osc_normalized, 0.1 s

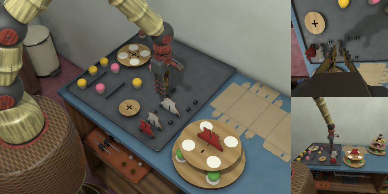R 536 -218 919, 0 0 -100, 100 3 0, 22. Base. Camera -144 -846 1899, 45 50 -74, 68 -73 -7

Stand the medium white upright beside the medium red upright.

[0.001, 0.002, -0.029, 0.000, 0.000, 0.000, 0.67, 0.000, 0.000, 0.000]
